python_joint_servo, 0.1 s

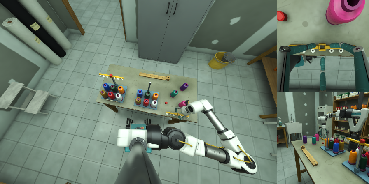R joints 103 112 -112 133 -102 83 -29, 234 -407 47, 0 1 -100, -62 -78 0, 48, tips 0 -31 200, 26 15 199, -26 15 199. Torso joints 334. Base. Camera 71 -9 1033, 36 2 -93, 3 -100 -1
arm.servo_j([1.790, 1.955, -1.956, 2.325, -1.774, 1.450, -0.504])
arm.gripper.move(0.048)
arm.move_thumb(0.000, -0.031, 0.200)
arm.move_index(0.026, 0.015, 0.199)
arm.move_middle(-0.026, 0.015, 0.199)
torso.move(0.334)
base.move(0.000, 0.000, 0.000)

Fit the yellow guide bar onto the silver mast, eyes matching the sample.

arm.servo_j([1.786, 1.950, -1.961, 2.328, -1.785, 1.446, -0.488])
arm.move_thumb(0.000, -0.030, 0.200)
